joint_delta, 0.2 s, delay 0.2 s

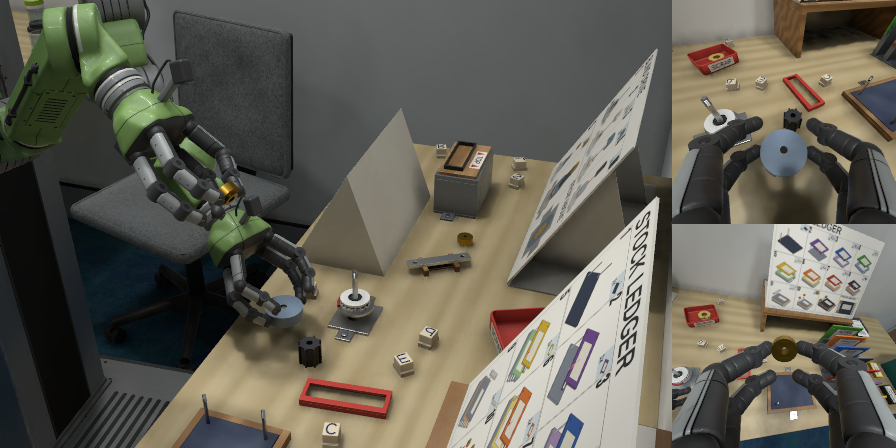R joints 23 -32 73 93 152 95 -139, 542 -391 310, 76 -31 -58, -18 -94 28, 23, tips 19 -19 147, 18 20 147, -18 17 146, -18 -17 146. L joints -49 11 16 69 141 53 -73, 555 -237 66, 73 -38 -57, -46 -89 0, 47, tips 18 32 146, 18 -31 147, -18 -34 147, -18 34 147. Torso joints 729. Base. Camera 896 -1098 741, -25 82 -51, 96 27 -3

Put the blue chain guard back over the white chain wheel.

R500500500500500500500484t500506498i500493498m500497498r500503498 L582502556526589564341501t500500500i500500500m500505500r500494499
